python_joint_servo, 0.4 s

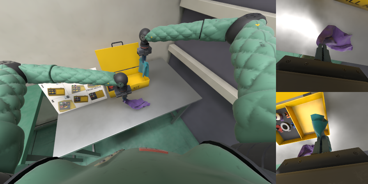R joints 98 33 -108 91 -84 76 -140, 851 -123 273, 0 0 -100, 30 -96 0, 4. L joints 80 38 -104 127 -108 79 108, 546 61 152, 0 0 -100, 29 -96 0, 3. Torso joints 804. Base. Head -5 52. Camera 142 -7 755, 61 -6 -79, -9 -100 0
right.servo_j([1.708, 0.577, -1.887, 1.597, -1.465, 1.325, -2.452])
right.gripper.move(0.004)
left.servo_j([1.403, 0.669, -1.807, 2.216, -1.892, 1.384, 1.884])
left.gripper.move(0.003)
torso.move(0.804)
base.move(0.000, 0.000, 0.000)
head.move(-0.090, 0.905)

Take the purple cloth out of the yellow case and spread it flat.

right.servo_j([1.693, 0.446, -1.872, 1.532, -1.456, 1.324, -2.385])
right.gripper.move(0.006)
left.servo_j([1.345, 0.823, -1.896, 2.258, -2.023, 1.304, 1.815])
left.gripper.move(0.005)
